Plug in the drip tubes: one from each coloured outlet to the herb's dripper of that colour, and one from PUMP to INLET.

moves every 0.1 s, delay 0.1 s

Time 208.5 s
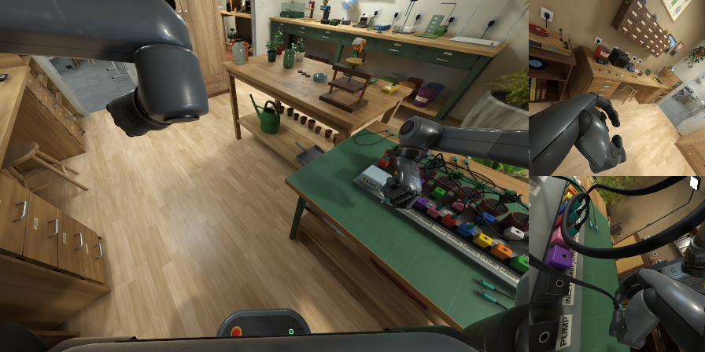C548 R601618328469595493501493400000t516534606i525556608m506545563r486543556e616538277 L437550342479540589591474533005t517469608i525439609m506456575r487460566e401502268 E499547

R529476491505490485500t503514494i499487491
R529477492506491485500t504514493i499486490
R530477491507491485500
R529478491507491485500
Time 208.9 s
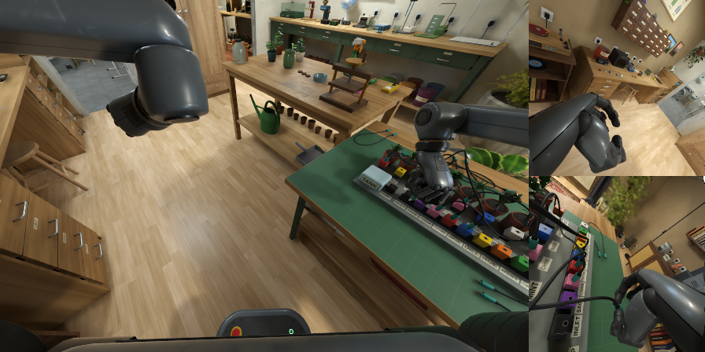C548 R615608325492600499514500401000t515535606i525556608m506545563r486543556e619532267 L438550342479540589591474533005t517469608i525439609m506456575r487460566e401502268 E499547

R529479491508491486500t505513494
R529482491509491486500
R530485491509491486500t504512495i499487491
R530489492509491487500
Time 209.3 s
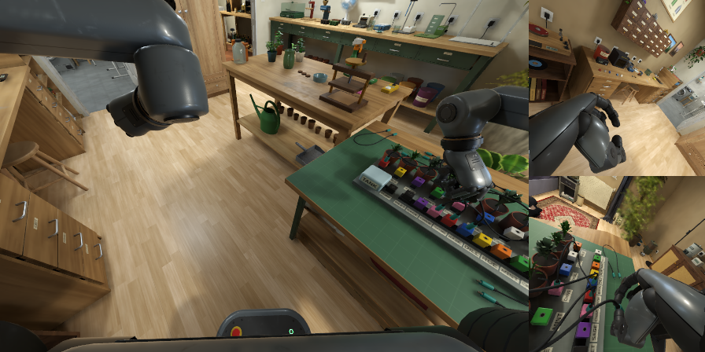C548 R629599321513598512529508405000t515535606i525556608m506545563r486543556e622530254 L438550342479540589591474533005t517469608i525439609m506456575r487460566e401502268 E499547

R529495491510491487500t504509497i499490494
R529500491511492487500i499489493
R530502491511492488500t504505498i500493495
R530504491511491489500t504506498i500492495
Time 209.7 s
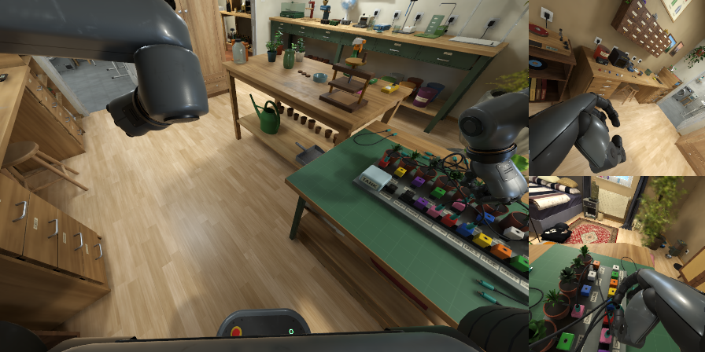C548 R642597318528591530543516411000t516535606i525556609m506545563r486543556e624533240 L438550342479540589591474533005t517469608i525439609m506456575r487460566e401502268 E499547

R530508491512491489500e500512464
R530513491513491489500t503506498i500493496e498512465
R530520492513492490500t503508497i500492495e497511468
R528524492512492491500t503510496i499490494
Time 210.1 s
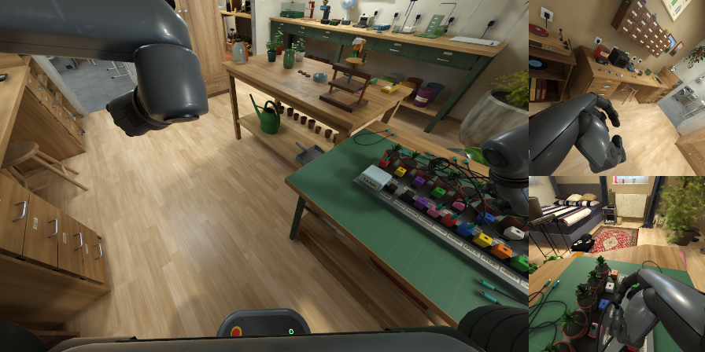C548 R656601315537579549558522422000t517534607i525556608m506545563r486543556e624537225 L437550342479540589591473533005t517469608i525439609m506456575r487460566e401502268 E499547

R523525493510493493500t503512495i499489493
R516521495508495495500t504513494i499487492
R508512497t504514493i499486490
Rt504514493
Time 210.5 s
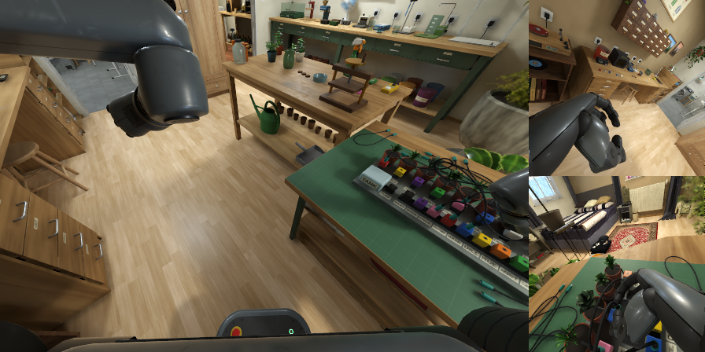C548 R665610312539568563567526431000t516535607i525556608m506545563r486543556e622539220 L437550342479540589591474533005t517469608i525439609m506456575r487460566e401502268 E499547

Rt504514494
Rt504509497i499490494
Rt504505499i500493496r500501499
R502501502502500498500
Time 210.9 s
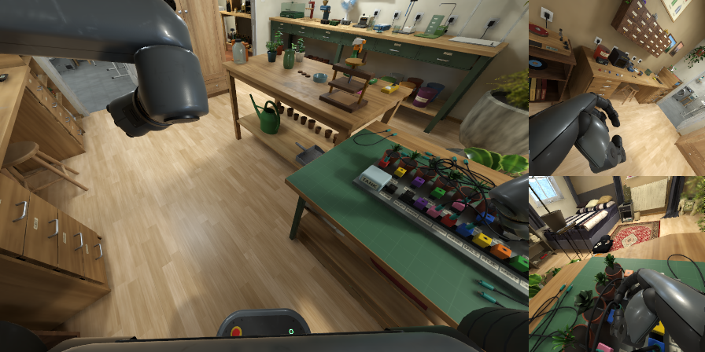C548 R665610312539568563567526431000t516535607i525556608m506545563r486543556e622539220 L438550342479540589591474533005t517469608i525439609m506456575r487460566e401502268 E499547

R507505508508501495500
R509508511512501494500r500500501e502493512
R505508507508500496500
R501507502
